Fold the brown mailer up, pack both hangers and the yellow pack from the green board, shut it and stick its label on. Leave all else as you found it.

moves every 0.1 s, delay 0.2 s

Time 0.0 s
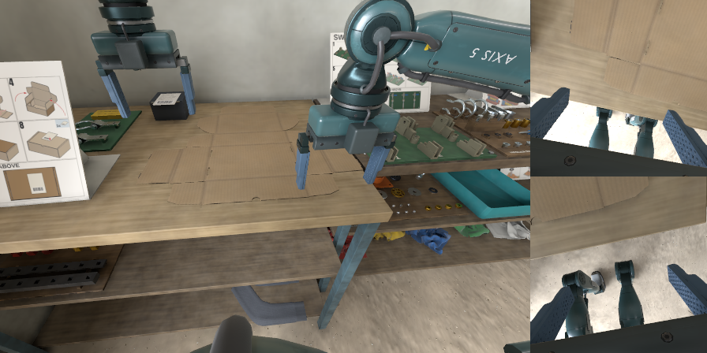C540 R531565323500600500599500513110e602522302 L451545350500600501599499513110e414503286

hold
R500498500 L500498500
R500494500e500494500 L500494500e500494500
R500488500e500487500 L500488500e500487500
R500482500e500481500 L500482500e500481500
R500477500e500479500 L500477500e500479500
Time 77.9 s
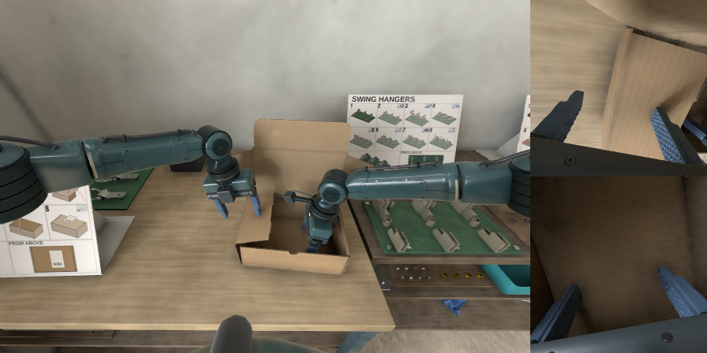C540 R530637342483599502510499600090e599552308 L487613347519598499598481490080e420545302

L508518500501500510491
L503517501504500507500
L501517501508500504493
L498518501510500500500
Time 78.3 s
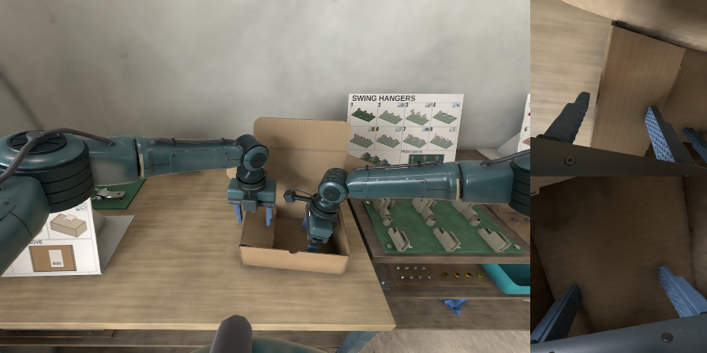C540 R530636342483599502510499600090e599551307 L493620347499600501599501490066e435545305

L496518502509500496490
L495516502509501495500
L495513502508501496486
L494510502508500498500e490497498
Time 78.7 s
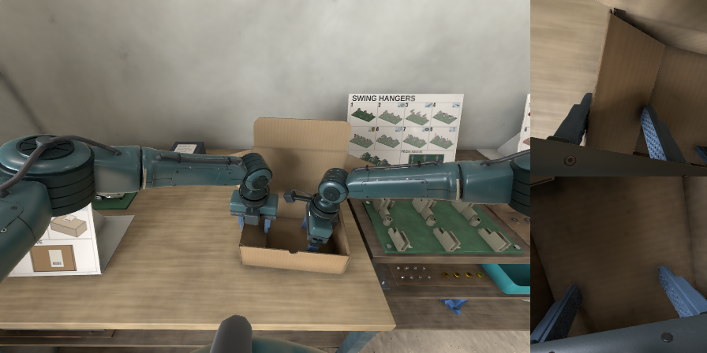C540 R530636342483599502510499600090e599551308 L493627347498599513599503490051e433546305

L493506502507500499490
L493503502505500499486
L492501501504500499490
L494498501502500500490
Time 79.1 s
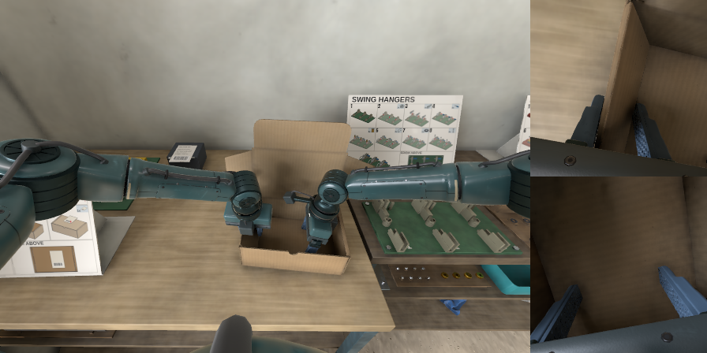C539 R530638342483599502510499600090e599552308 L491631347502597526599500490033e428547304

R501509500 L495497501500500501490
L497496501500500501490
L498496502500500501491
hold
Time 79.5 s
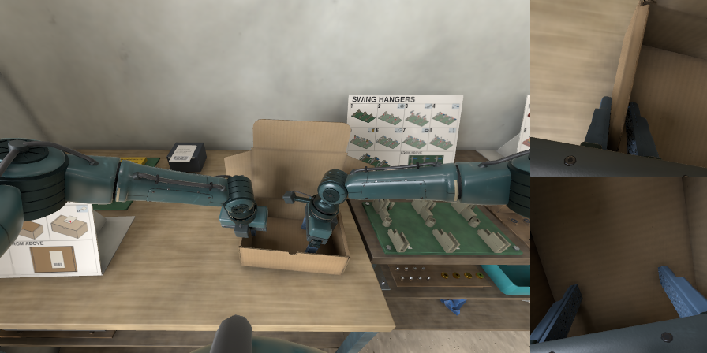C540 R530637342483598502509499600090e599552307 L489631347503596529599500490018e426546303

L501497501
L501497501500500500496
hold
hold
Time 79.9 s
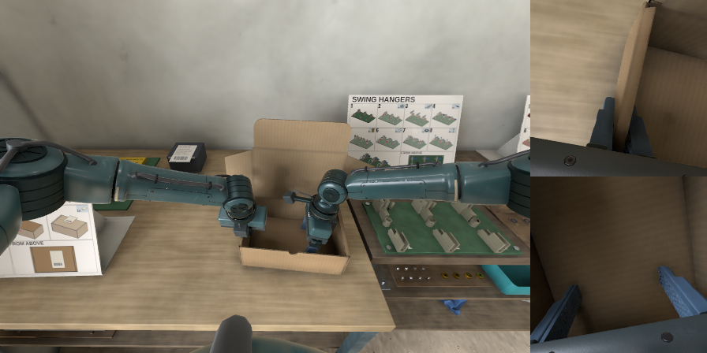C540 R530637342483598502509499600090e599552307 L488631347503596530599500490011e426546303

hold
hold
hold
hold
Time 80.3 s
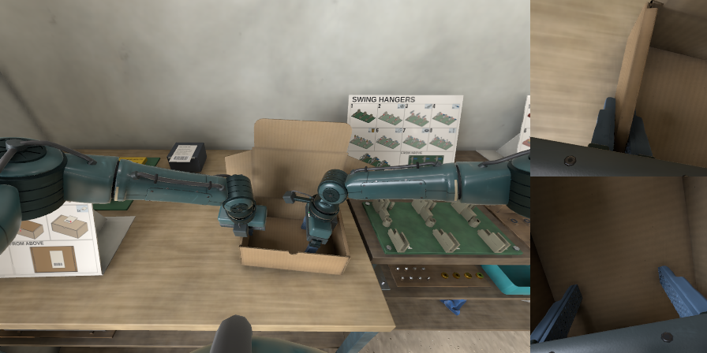C540 R530637342483599502509499600090e599552307 L488631347502596530600500490009e426546303

L502506501
L502515501
L502521500
L502528500
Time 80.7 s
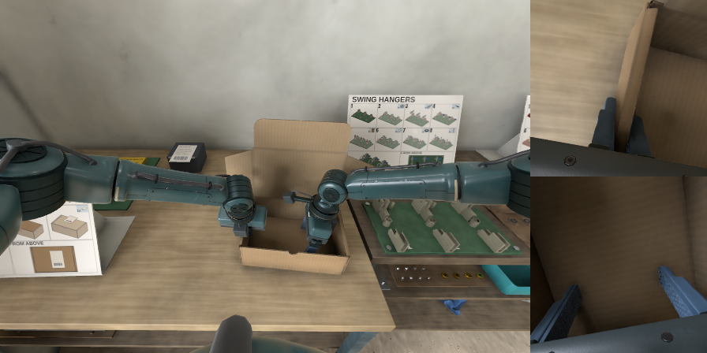C540 R530638342483599502509499600090e599552308 L488631347503595530600500490009e426547303

L502525499
L502520498498501500500
L500520498498501504500
L497521499499501507507
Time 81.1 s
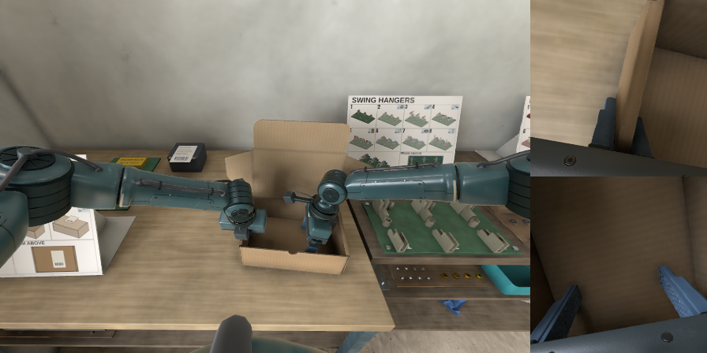C539 R530638343483599502510499600091e599552308 L488635349502595531600501490009e426549304

L495521499500500510500
L494520500500499512515e522504504
L496518500501500508500
hold
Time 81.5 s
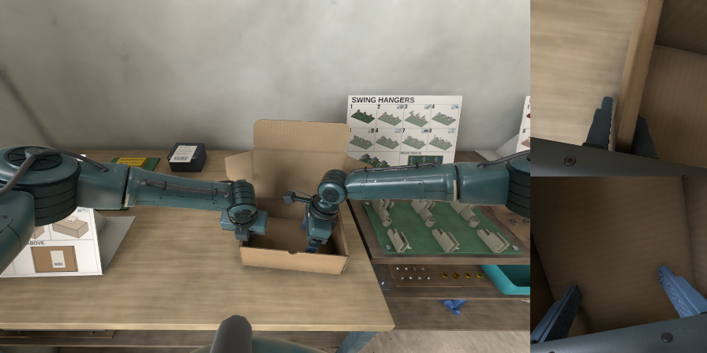C539 R530638343483598502509499600091e599552308 L487635348497595530599507489017e429549304

hold
hold
hold
hold
hold
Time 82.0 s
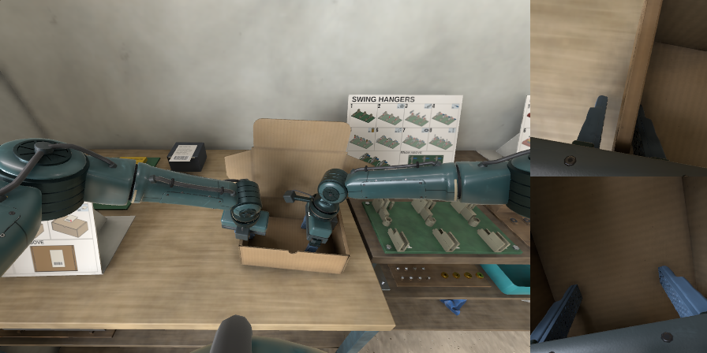C539 R530637343483598502510499600091e599552308 L486635348492595529599512489027e431547305

L503498500497498497505
L506478500493498492507
L505459501491498495500
L504452499489498502500
L507462500489498509500e525479504
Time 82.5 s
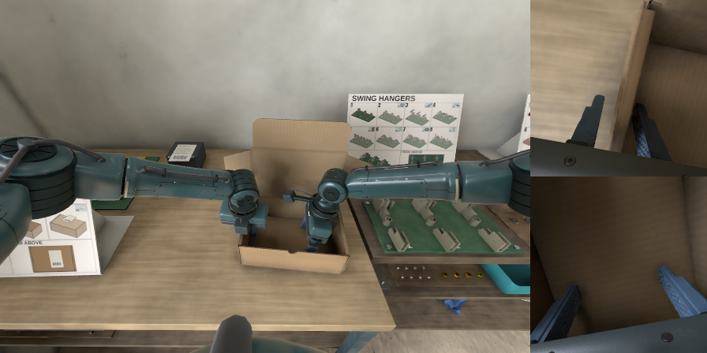C540 R530637342483598502509499600091e599552307 L488629347498598522599504490034e428546304

L510475500490499514500
L514491500492499516500
L516501501495499516500
L510510500498499510500
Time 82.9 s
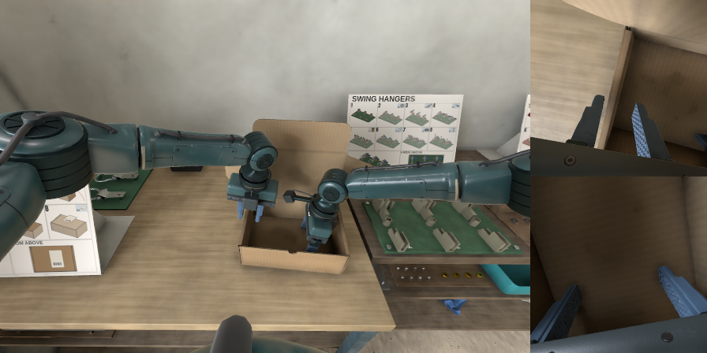C540 R530637342483598502509499600091e599552308 L491614347484599506598516491034e436538305

L504515501499500504500
L499517501
L500516501
L500516501500500499500
